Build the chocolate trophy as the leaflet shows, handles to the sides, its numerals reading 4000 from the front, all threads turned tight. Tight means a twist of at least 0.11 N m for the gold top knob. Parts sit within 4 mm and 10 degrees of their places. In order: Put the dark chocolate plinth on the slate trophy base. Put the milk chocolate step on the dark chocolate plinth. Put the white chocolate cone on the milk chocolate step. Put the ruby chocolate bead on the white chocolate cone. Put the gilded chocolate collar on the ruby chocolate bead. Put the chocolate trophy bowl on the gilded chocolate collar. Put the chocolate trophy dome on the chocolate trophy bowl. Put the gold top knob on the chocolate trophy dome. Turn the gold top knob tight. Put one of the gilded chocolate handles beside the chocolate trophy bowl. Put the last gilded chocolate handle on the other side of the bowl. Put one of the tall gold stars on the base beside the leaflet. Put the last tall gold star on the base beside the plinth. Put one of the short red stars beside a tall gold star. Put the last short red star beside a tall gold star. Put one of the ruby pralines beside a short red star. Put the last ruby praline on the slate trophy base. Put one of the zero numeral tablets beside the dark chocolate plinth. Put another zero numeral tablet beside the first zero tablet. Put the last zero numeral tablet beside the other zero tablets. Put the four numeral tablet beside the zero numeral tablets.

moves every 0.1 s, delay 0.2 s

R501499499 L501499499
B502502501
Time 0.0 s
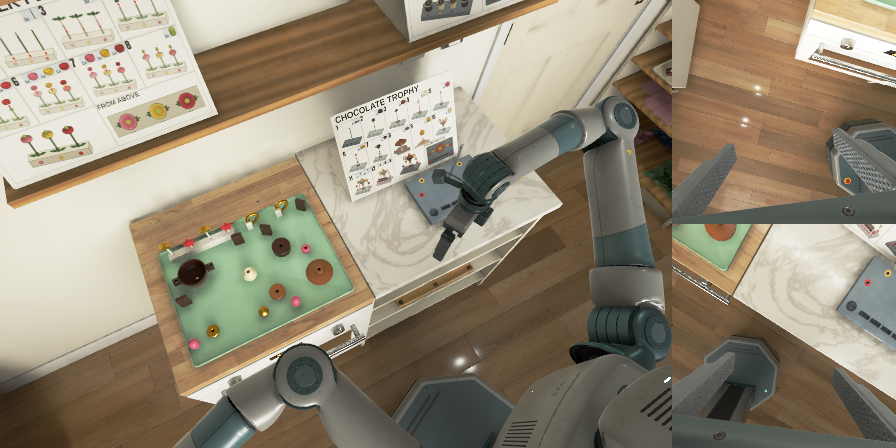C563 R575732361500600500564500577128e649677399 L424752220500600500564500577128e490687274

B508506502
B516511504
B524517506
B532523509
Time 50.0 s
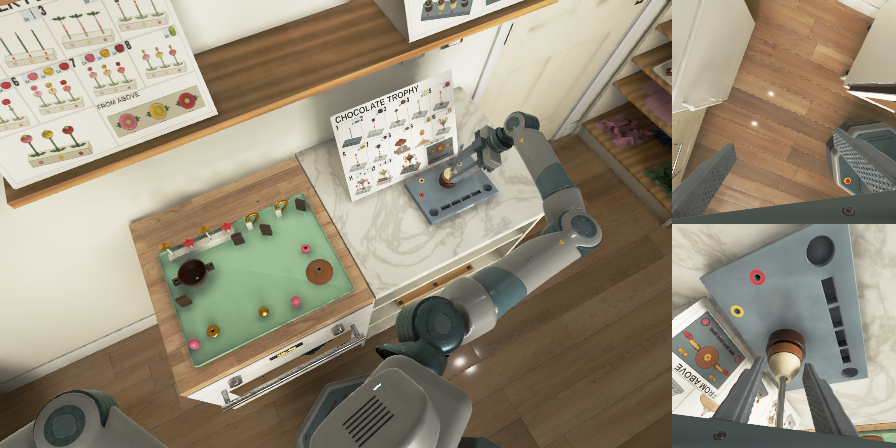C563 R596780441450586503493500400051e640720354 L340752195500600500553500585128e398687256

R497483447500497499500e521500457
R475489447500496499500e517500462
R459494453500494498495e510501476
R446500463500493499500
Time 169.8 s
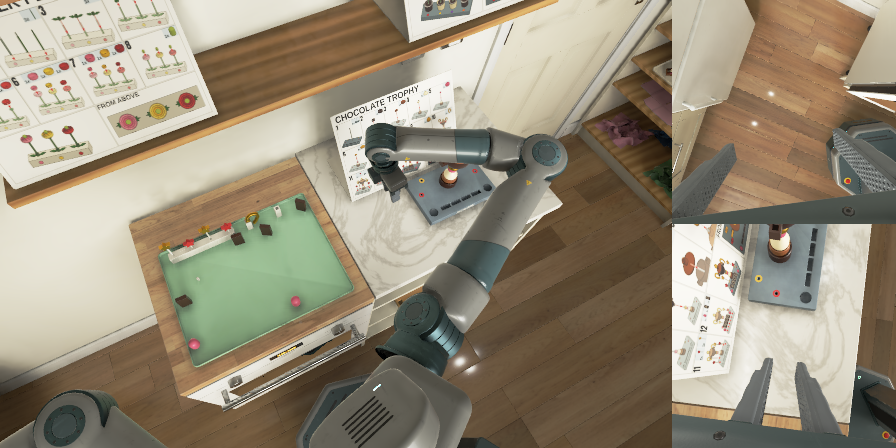C563 R539752402520598510544500410030e613688383 L340752195500600500553500585128e398687256

R443515488e434555531
R448511492500500501500e440535522
R450510494e444522517
R446510495500500501500e444513515
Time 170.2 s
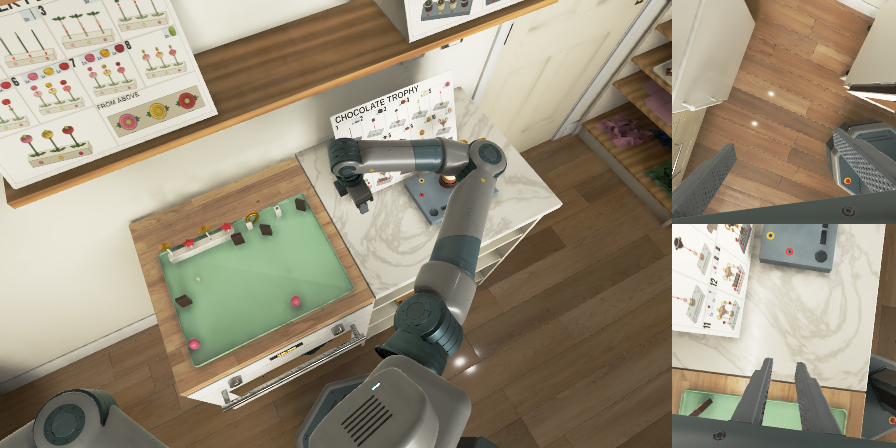C563 R518758398518598509543500410030e591710397 L340752195500600500553500585128e398687257

R440512497e438509513
R435511501500499502500e439499511
R434511503e439493508
R434510504500500502500e440488505
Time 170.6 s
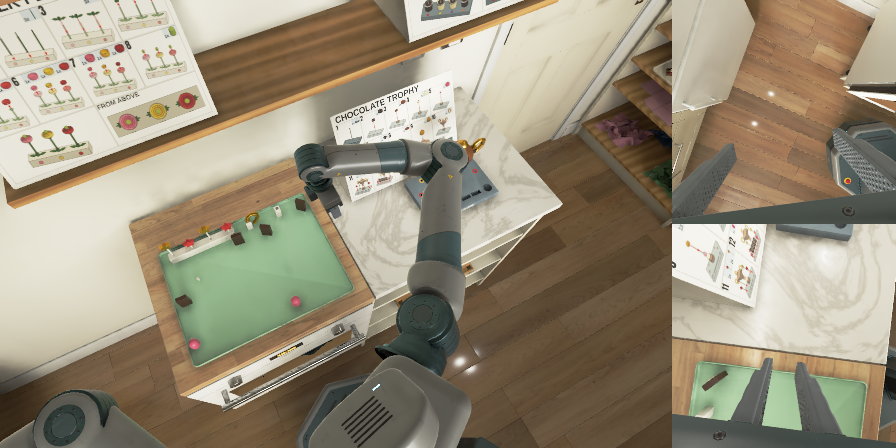C563 R498762397518598508543499410030e571716403 L340752195500600500553500585128e398687257

R435510505500500502500e440484502
R435509505e441482500
R435510506e440487496
R434510506
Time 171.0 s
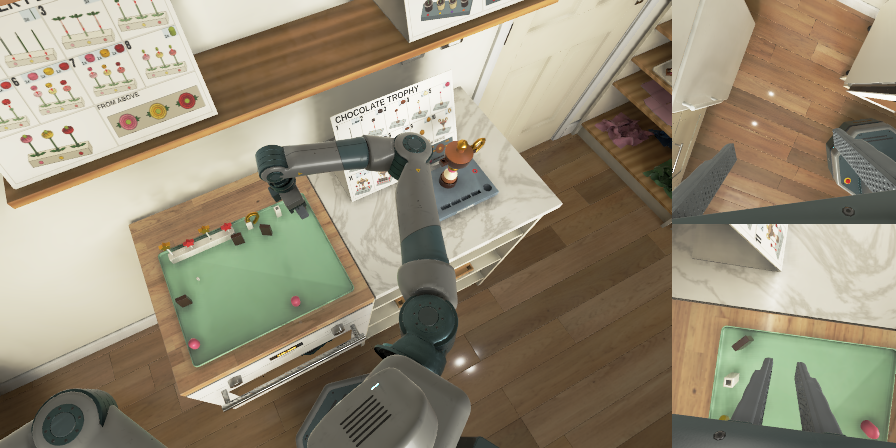C563 R475766399517598507544499410030e550712406 L340752195500600500553500585128e398687257

R435509506500500502500
R438510505
R444509504
R454507503
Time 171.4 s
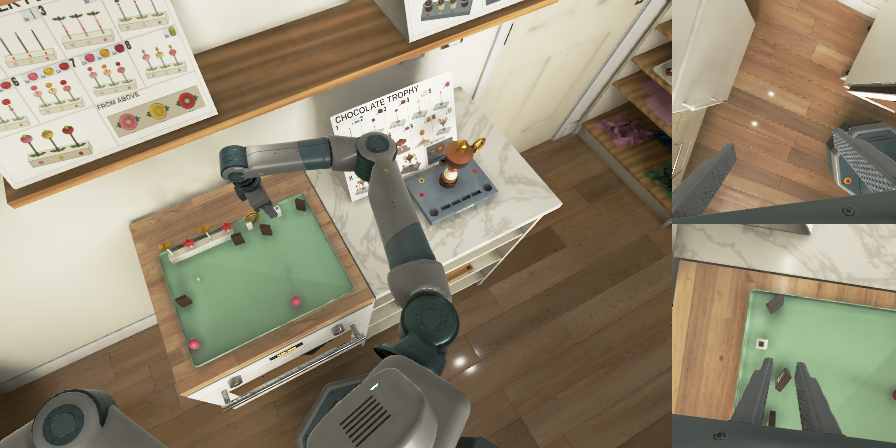C563 R452770402517598507544499410030e528709404 L340752195500600500553500585128e398687257

R467505502
R482503501
R493501500
hold
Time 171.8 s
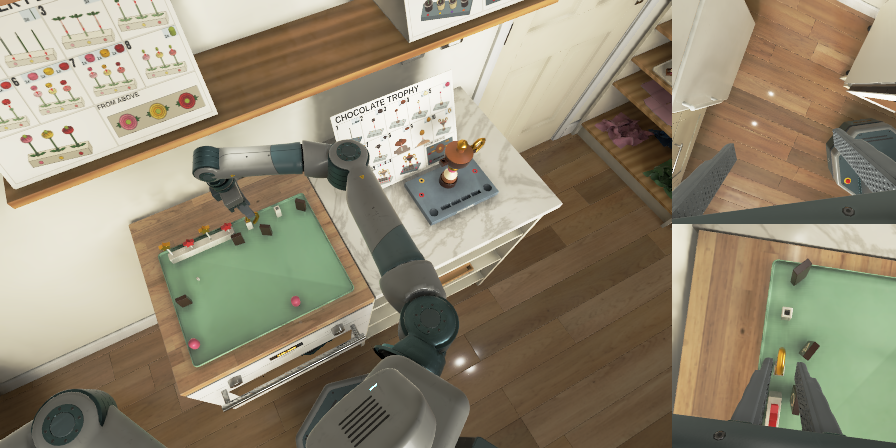C563 R436773403516598507544499410030e512710399 L340752195500600500553500585128e398687257

hold
hold
R501499499500500501500
hold
R501505499
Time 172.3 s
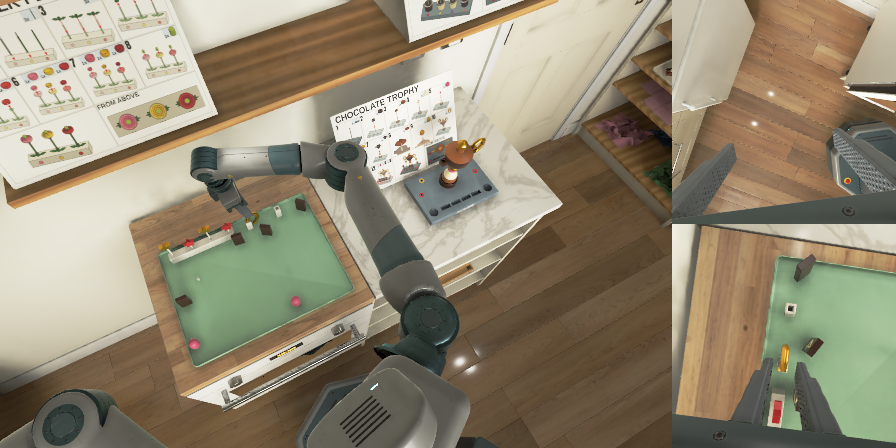C563 R435773404515599507544500410030e510710399 L340752195500600500553500585128e398687257

R501512499
R501519499500499500500
R501522499
R501522499
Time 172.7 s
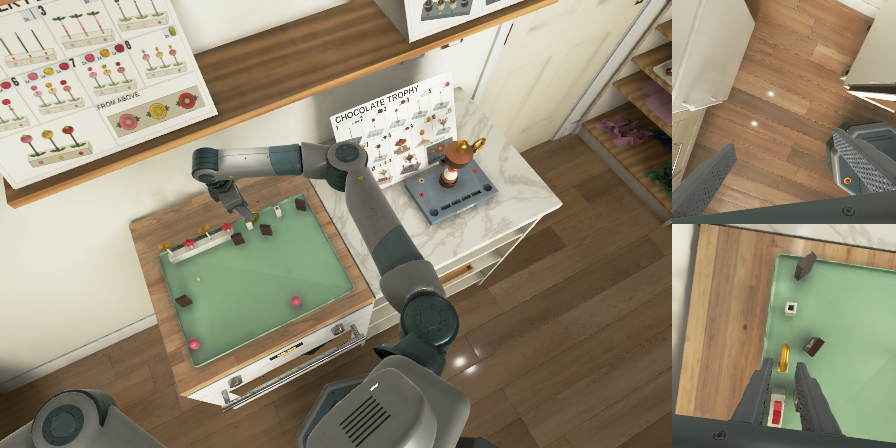C563 R435775404515599507544500410030e511711399 L340752195500600500553500585128e398687257

R501519499
R501513499
hold
hold
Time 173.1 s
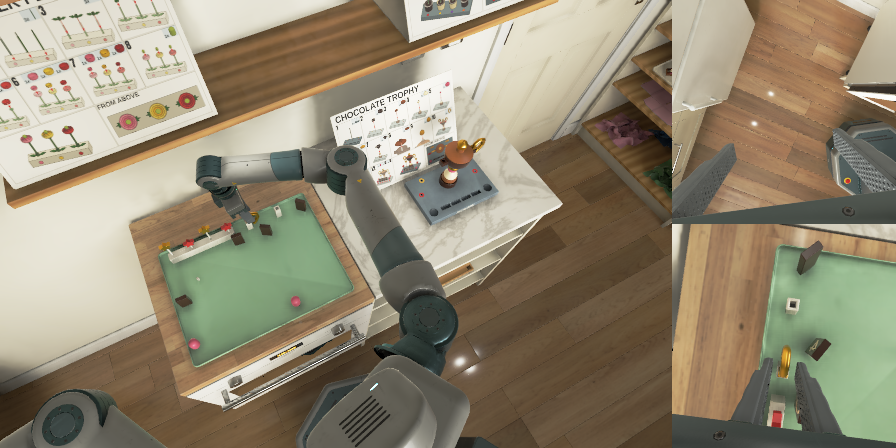C563 R435783404515599507544500410030e511715399 L340752195500600500553500585128e398687257

R501499499500500500493
hold
R501499499500500500493
hold
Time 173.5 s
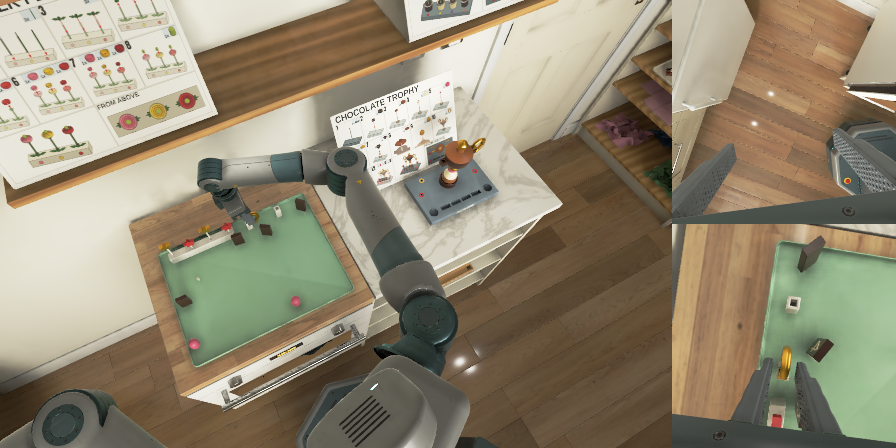C563 R435784404515599507545500410025e511716399 L340752195500600500553500585128e398687257

R501499499500500500493
hold
R501499499500500500496
hold
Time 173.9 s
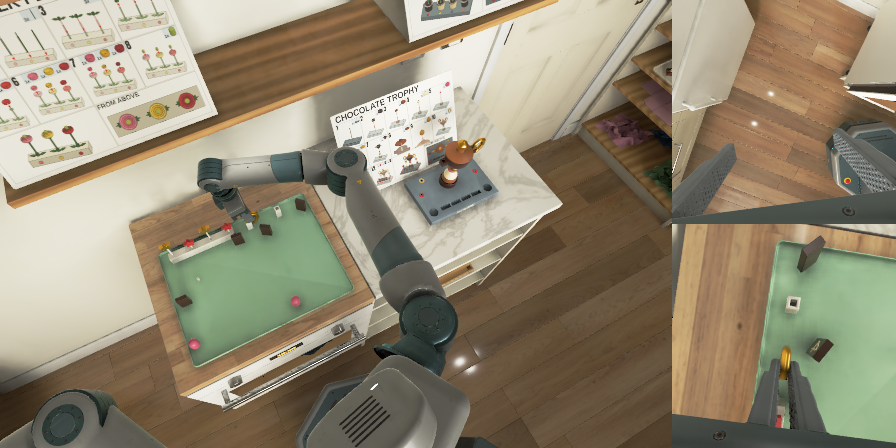C563 R435784404515599507545500410012e511716398 L340752195500600500553500585128e398687257

R501498499501500500496
hold
hold
hold
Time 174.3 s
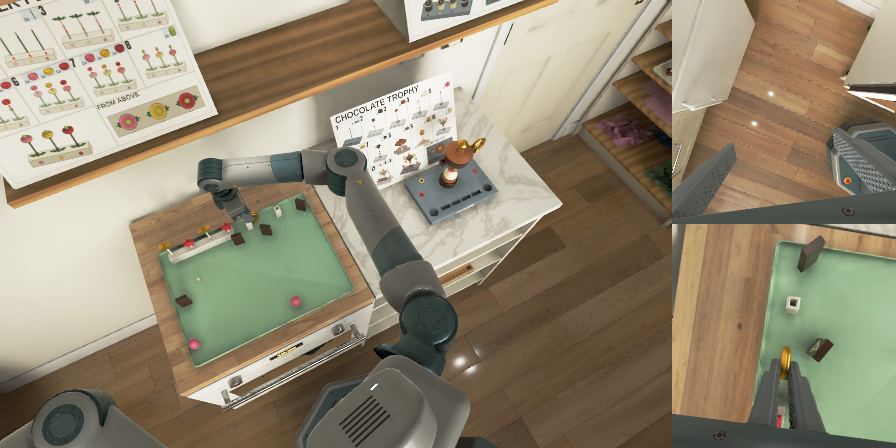C563 R435784404515599507545500410011e511716398 L340752195500600500553500585128e398687257

hold
hold
R501499500
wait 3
R501491500
R502483500
R503473500
R506468500500500501500
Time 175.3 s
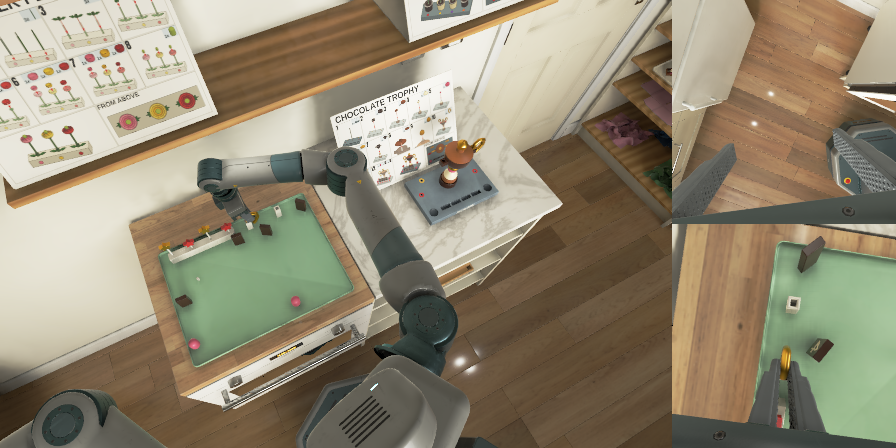C563 R435784404515599507545500410011e511716399 L340752195500600500553500585128e398687257

R521468502499501500500
R537472505500503500500
R550480507500509500500
R554487507500516499500
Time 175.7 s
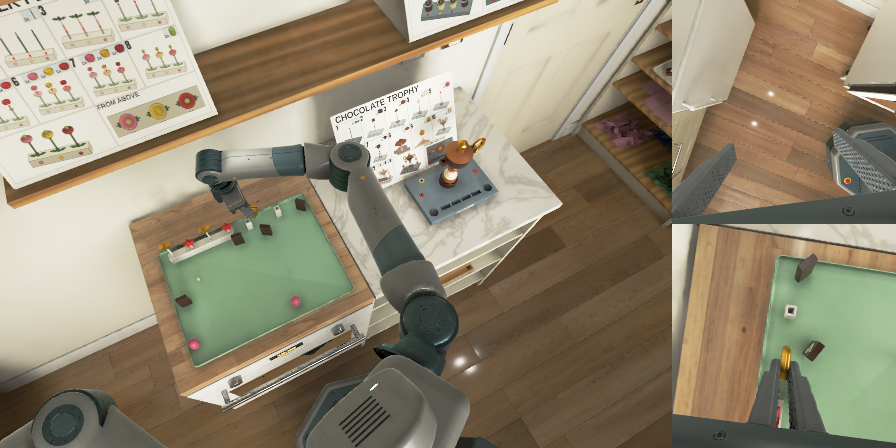C563 R437774404514599508544500410011e513711400 L340752195500600500553500585128e398687257

R549493506499521499500
R542497505499523498500
R536498503500524498500
R534498503500524499500
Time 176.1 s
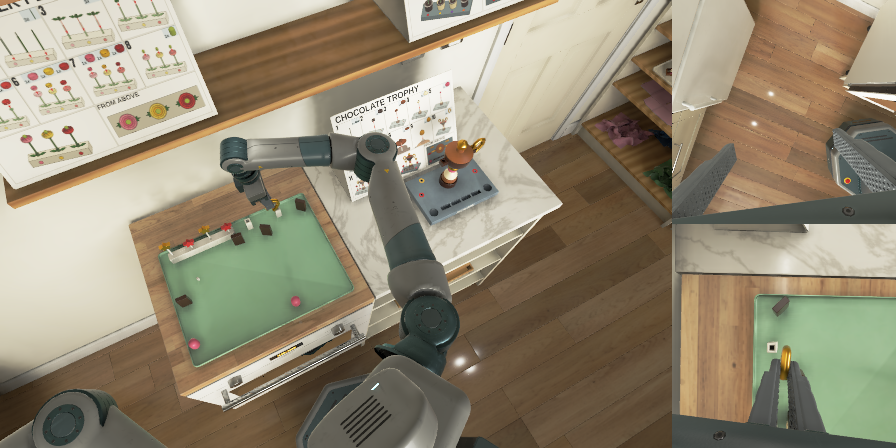C563 R455769407515599506530501404011e530709404 L340752195500600500553500585128e398687257

R534498503500524499500
R535498503500523499500
R535497503500523499500
R534497502500523499500
